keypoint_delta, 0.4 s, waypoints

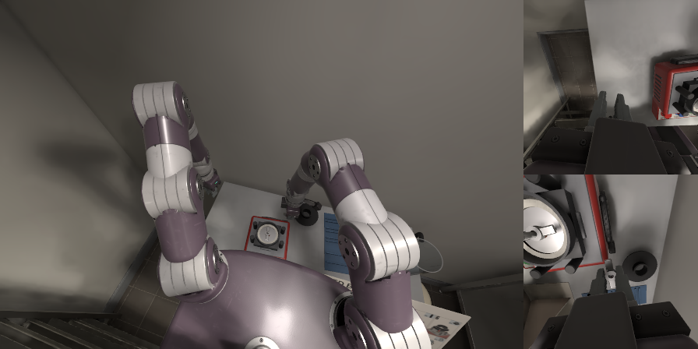R 123 787 362, 1 100 1, 15 -1 99, 19. L -209 714 428, 0 100 0, 87 0 -50, 17. Base. Camera 965, 0 81 59, 100 0 0

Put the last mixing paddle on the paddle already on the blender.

R421460441500500517496500479 L501500500500499500500499500 B499500500
